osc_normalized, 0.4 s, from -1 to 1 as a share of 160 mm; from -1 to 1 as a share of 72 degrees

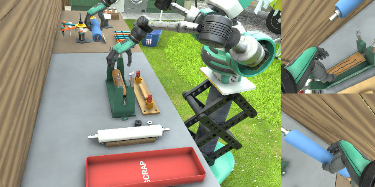R 686 -281 272, 0 0 -100, 100 1 0, 41, tips 15 17 124, 21 72 125, 4 73 125, -13 73 122, -27 71 109. L 587 2 189, 0 1 -100, -100 0 0, 70, tips 15 -4 124, 21 -89 125, 4 -90 125, -12 -90 121, -28 -91 109. Base. Camera 741 958 664, -23 -80 -55, -97 22 8

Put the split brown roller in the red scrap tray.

[-0.001, 0.003, 0.000, 0.000, 0.000, 0.000, 0.46, 0.001, 0.006, -0.006, 0.000, 0.000, 0.000, 0.000, 0.000, 0.000, 0.000, 0.000, 0.000, 0.000, 0.000, 0.000, -0.007, -0.001, -0.055, 0.000, 0.000, 0.000, -0.47, 0.000, 0.000, 0.000, 0.000, 0.000, 0.000, 0.000, 0.000, 0.000, 0.000, 0.000, 0.000, 0.000, 0.000, 0.000, 0.000, 0.000, 0.000]
